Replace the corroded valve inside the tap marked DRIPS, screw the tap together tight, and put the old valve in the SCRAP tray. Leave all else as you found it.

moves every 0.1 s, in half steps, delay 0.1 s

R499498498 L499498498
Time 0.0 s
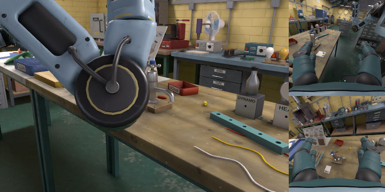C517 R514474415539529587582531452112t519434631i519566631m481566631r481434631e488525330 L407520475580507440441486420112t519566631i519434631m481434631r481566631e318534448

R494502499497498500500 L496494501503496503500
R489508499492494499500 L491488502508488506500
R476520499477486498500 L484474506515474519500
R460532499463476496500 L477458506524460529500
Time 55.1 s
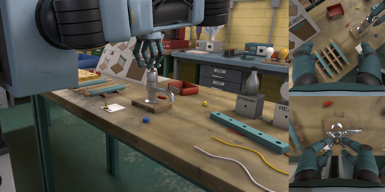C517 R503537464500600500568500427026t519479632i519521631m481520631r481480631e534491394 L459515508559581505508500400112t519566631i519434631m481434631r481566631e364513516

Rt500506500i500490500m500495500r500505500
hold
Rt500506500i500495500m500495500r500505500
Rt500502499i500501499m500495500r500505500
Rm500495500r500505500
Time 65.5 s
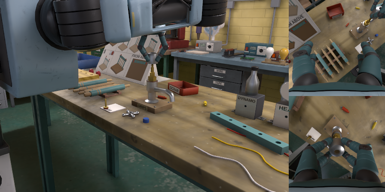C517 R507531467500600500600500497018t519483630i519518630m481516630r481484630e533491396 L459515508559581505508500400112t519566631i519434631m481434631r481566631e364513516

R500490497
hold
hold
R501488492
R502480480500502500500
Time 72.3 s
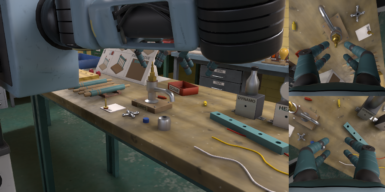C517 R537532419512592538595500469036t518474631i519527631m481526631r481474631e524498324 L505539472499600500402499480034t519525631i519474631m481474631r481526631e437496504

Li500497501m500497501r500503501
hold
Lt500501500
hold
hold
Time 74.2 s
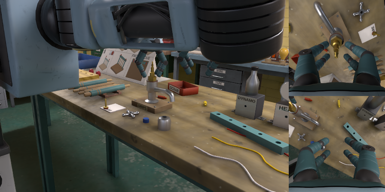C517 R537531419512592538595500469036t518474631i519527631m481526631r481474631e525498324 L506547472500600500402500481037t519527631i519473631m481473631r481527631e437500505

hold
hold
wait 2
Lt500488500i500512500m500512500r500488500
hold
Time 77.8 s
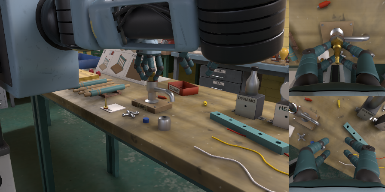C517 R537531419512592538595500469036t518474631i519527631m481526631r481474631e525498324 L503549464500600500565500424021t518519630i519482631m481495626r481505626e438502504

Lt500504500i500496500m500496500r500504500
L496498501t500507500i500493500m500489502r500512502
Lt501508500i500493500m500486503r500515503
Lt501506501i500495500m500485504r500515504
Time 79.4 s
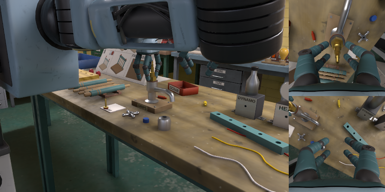C517 R537531419512592538595500469036t518474631i519527631m481526631r481474631e524498324 L503549470500600500438500421037t519527631i519473631m481474631r481527631e436501506

L517500512499652498500
L519500508499652498500
L520500502500652500500e517494486
L520498496502652499500
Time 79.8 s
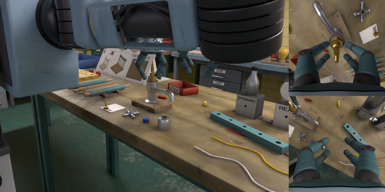C517 R537531419512592538595500469036t518474631i519527631m481526631r481474631e524498324 L506549472500600499400500492037t519527631i519473631m481473631r481527631e437501505

L519498492502652499500
L518498488502652499500
L516498484500652500500
L510498481500652500500e519498485
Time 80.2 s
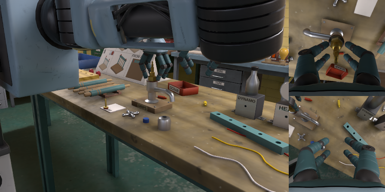C517 R537531419512592538595500469036t518474631i519527631m481526631r481474631e524498324 L510549471500600500426500568037t519527631i519473631m481473631r481527631e439500503

L506500479500652500500e511494485
L501500476499652498500e508496491
L498498476500652500500e510498490
L492498475500652500500e505498493
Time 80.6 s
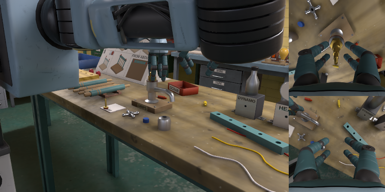C517 R537531419512592538595500469036t518474631i519527631m481526631r481474631e524498324 L511549468500600500500500600037t519527631i519473631m481473631r481527631e442500500

L487498477500652500500e505500496
L482500481500650500500e498502501
L480500485500644500500e492500506
L481500490499626498500
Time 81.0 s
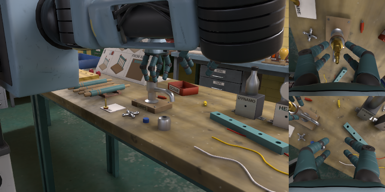C517 R537531419512592538595500469036t518474631i519527631m481526631r481474631e524498324 L510549464500600500573500568037t519527631i519473631m481473631r481527631e442500500

L484500493499598498500
L488500495500566500500
L492500499500536500500
hold
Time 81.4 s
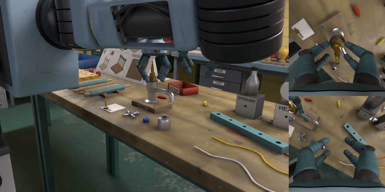C517 R537531419512592538595500469036t518474631i519527631m481526631r481474631e525498324 L508549463500600500598500522037t519527631i519473631m481473631r481527631e441500501

hold
hold
hold
Lt500494500i500506500m500505500r500494500
Lt500488500i500512500m500511500r500488500
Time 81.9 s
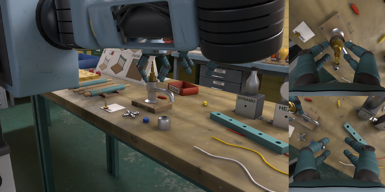C517 R537531419512592538595500469036t518474631i519527631m481526631r481474631e524498324 L507549463500600500598500518037t519527631i519473631m481473631r481527631e441500501

Lt500488500m500511500r500487500
Lt500498500i500505500m500505500r500498499
Lt500497498i500504498m500503499r500496498
Lt500492496i500513494m500509496r500490495
Lt500486494i500520491m500517492r500481492
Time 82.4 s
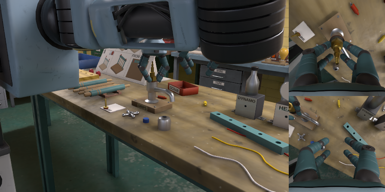C517 R537531419512592538595500469036t518474631i519527631m481526631r481474631e525498324 L507549463500600500598500518024t519520632i519480632m481483631r481517631e441500501

hold
L497498500500496500500t500484494i500522491m500513494r500487494
L500498500500480500500m500508496r500492496
L504498502500456500500
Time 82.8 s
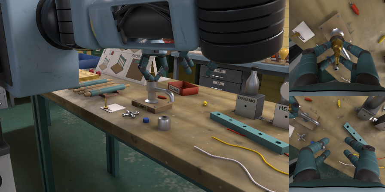C517 R537531419512592538595500469036t518474631i519527631m481526631r481474631e525498324 L507549463500600500598500518021t519519630i519482630m481493626r481505626e441500501

L509498505502418499500
L512498508502386499500e509498492
L513498513502364499500e508494491
L511498517500356500500e505496496
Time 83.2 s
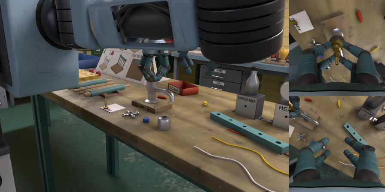C517 R537531419512592538595500469036t518474631i519527631m481526631r481474631e524498324 L509549464500600500586500551021t519519630i519482631m481493626r481505626e442500500

L509496521500352500500e500498497
L505496522500352500500e500502500
L499498524500350500500e494500505
L495498525500350500500
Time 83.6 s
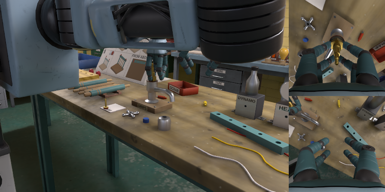C517 R537531419512592538595500469036t518474631i519527631m481526631r481474631e524498324 L511549466500600500524500597021t519518630i519481631m481493626r481505626e442500500

L491498523500350500500
L487498521500350500500
L482498520500350500500e484502516
L478498518500350500500e486498517
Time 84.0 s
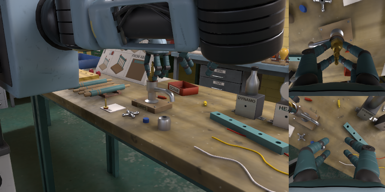C517 R537531419512592538595500469036t518474631i519527631m481526631r481474631e525498324 L510549470500600499446500584021t519518630i519481631m481493626r481505626e440501502

L476498512500350500500
L474498509501350502500
L473498504501350502500
L473498499500350500500e487500513
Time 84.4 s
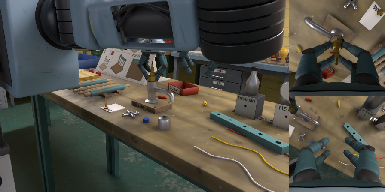C517 R537531419512592538595500469036t518474631i519527631m481526631r481474631e525498324 L507549472501600500402501518021t519518630i519481631m481493626r481505626e438501504

L474498493500350500500
L475498489500350500500
L479498487498350501500
L480498482498350501500
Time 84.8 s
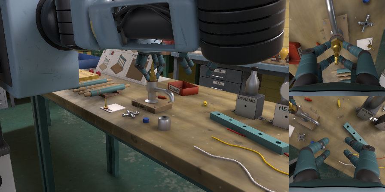C517 R537531419512592538595500469036t518474631i519527631m481526631r481474631e525498324 L504549471500600500419501441021t519518630i519481631m481493626r481505626e436501506

L486498480499350498500e500498500
L489498478500350500500
L495498478500354500500
L498498478500362500500
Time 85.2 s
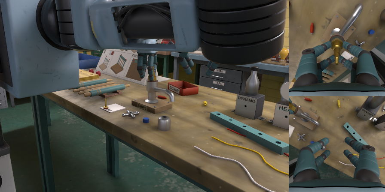C517 R537531419512592538595500469036t518474631i519527631m481526631r481474631e525498324 L502549468500600500488500401021t519519630i519481631m481493626r481505626e436501506

L499498483499388498500
L498498488499418498500
L498498494500452500500
L496498495500476500500
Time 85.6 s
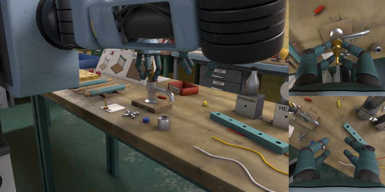C517 R538531419512592538595500469036t518474631i519527631m481526631r481474631e525498324 L503549465500600500551500414021t519519630i519482631m481493626r481505626e437502505

hold
hold
L494498499
hold
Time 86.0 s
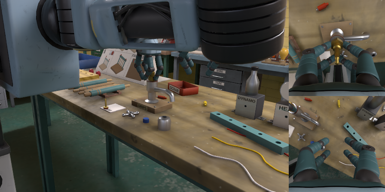C517 R537531419512592538595500469036t518474631i519527631m481526631r481474631e525498324 L503549465500600500560500420021t519519630i519482631m481493626r481505626e438502504

L497498500500500500500
hold
hold
Lt500485495i500523490
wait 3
Lm500507496r500493496
Lt500486495i500522490
Lt500493498i500511496m500503498r500497498
Lt500501500i500499500m500498500r500502500
Lt500502500i500498500m500496500r500504500
Lt500504500i500496500m500495501r500506501
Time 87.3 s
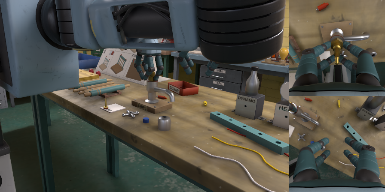C517 R537531419512592538595500469036t518474631i519527631m481526631r481474631e524498324 L503549465500600500560500420024t519520631i519480631m481492626r481506626e438502504

Lt500508500i500493500m500488503r500514503
Li500493500m500486504r500516504
Lt500503500i500496500m500487503r500514503
Lm500491502r500510502
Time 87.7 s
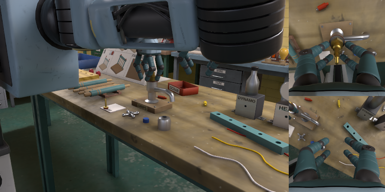C517 R537531419512592538595500469036t518474631i519527631m481526631r481474631e524498324 L503549465500600500560500420037t519527631i519474631m481481629r481519629e438502504

L494498502500514500500
L491498505500534500500m500497501r500503501
L489496509500568500500
L490498516500604500500
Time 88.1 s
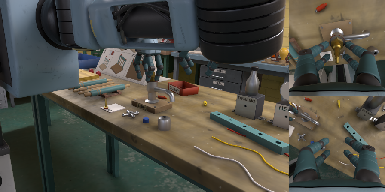C517 R537531419512592538595500469036t518474631i519527631m481526631r481474631e524498324 L503549465500600500552500414037t519527631i519473631m481474630r481526630e438502504

L492498519500630500500
L496498524500644500500e489498509
L501498523500648500500e492494506
L506498523500650500500e497494503
